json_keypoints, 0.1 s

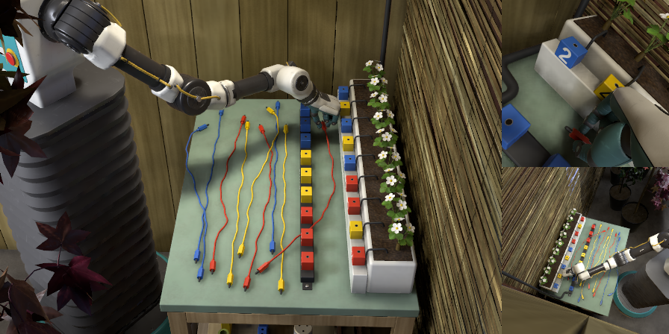R 596 -439 38, 5 7 -100, 81 -58 0, 2, tips 15 34 124, 16 59 126, 6 44 68, -10 41 60, -21 40 54. Base. Camera -715 -1370 1242, 55 52 -65, 66 -75 -4
{"arm": {"points": [589.8, -447.7, 157.8, 587.0, -432.7, 38.2, 605.0, -445.7, 38.2], "thumb": [15.1, 34.0, 124.0], "index": [15.7, 58.6, 125.6], "middle": [6.3, 43.8, 67.5], "ring": [-9.6, 40.7, 60.1], "little": [-21.4, 40.1, 54.4]}, "base": [0.0, 0.0, 0.000]}

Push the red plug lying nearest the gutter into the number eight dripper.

{"arm": {"points": [590.1, -448.2, 189.7, 588.0, -433.8, 70.2, 604.3, -445.4, 70.1], "thumb": [16.0, 39.3, 122.5], "index": [16.9, 53.4, 123.5], "middle": [6.2, 43.7, 65.9], "ring": [-9.6, 41.4, 58.8], "little": [-21.0, 40.0, 54.4]}}
